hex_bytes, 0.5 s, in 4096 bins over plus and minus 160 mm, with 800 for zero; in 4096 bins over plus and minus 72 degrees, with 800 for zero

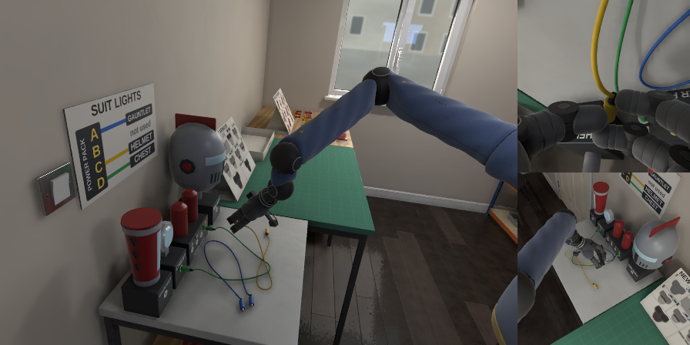R -23 618 939, -45 77 45, -63 8 -77, 0, tips 0 -8 158, 15 19 164, -15 1 157. Base. Camera 707, 3 41 91, 100 -8 0

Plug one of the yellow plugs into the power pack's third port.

5CEB3D8806C2818549FFF800800800800800800800800800800800800
